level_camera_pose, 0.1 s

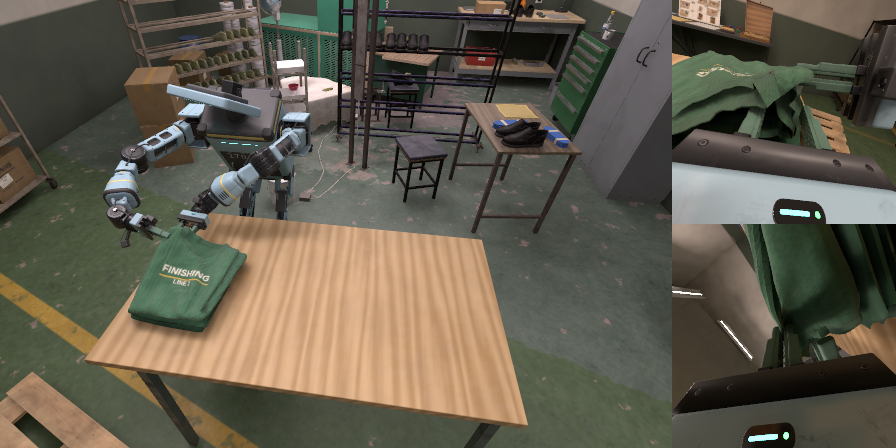R -614 891 967, 93 16 -34, -3 93 36, 4. L -586 930 1001, -26 11 -96, -96 0 27, 46. Base. Camera 1045, 1 65 76, 100 -1 0
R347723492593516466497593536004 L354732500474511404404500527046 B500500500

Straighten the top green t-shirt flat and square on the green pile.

R347723492593516466498593536005 L353733497
